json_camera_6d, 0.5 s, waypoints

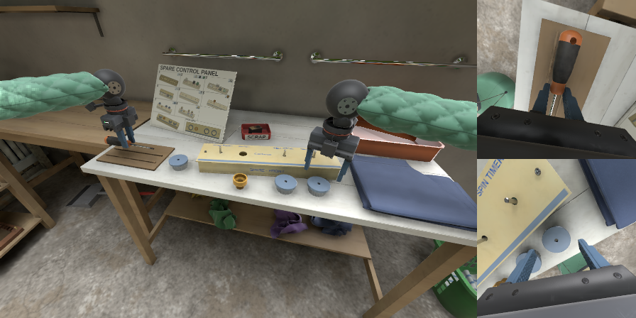R 247 35 562, 0 81 59, 82 33 -46, 82. L -411 -63 718, -6 80 60, 24 -57 79, 26. Base. Camera 439, 0 -81 -59
{"right": {"position": [0.247, 0.035, 0.562], "rotation": [0.571, -0.482, 0.665, 0.821, 0.334, -0.463], "gripper": 0.082}, "left": {"position": [-0.411, -0.063, 0.718], "rotation": [-0.970, -0.186, 0.159, 0.238, -0.570, 0.786], "gripper": 0.026}, "base": [0.000, 0.000, 0.000]}

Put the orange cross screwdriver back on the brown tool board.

{"right": {"position": [0.247, 0.035, 0.562], "rotation": [0.571, -0.482, 0.665, 0.821, 0.334, -0.463], "gripper": 0.082}, "left": {"position": [-0.410, -0.039, 0.737], "rotation": [-0.967, -0.190, 0.167, 0.247, -0.567, 0.786], "gripper": 0.000}, "base": [0.000, 0.000, 0.000]}
